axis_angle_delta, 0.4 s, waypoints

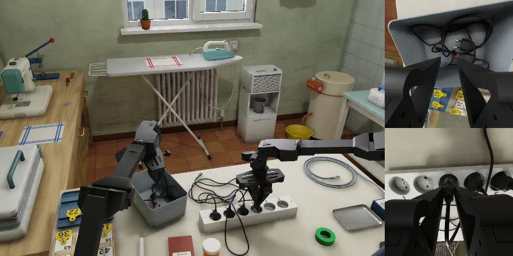R 385 -117 76, 0 0 -100, 7 100 0, 13. L 551 187 122, 7 -5 -100, -100 -6 -7, 26. Camera -299 346 789, 83 -28 -48, -32 -95 1

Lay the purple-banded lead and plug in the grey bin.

right position: -0.2 -0.3 5.7; rotation: 0.17 -0.20 0.97 2.9; gripper: 0.3
left position: -2.3 -1.6 5.0; rotation: -0.14 -0.24 -0.96 37.2; gripper: 3.4
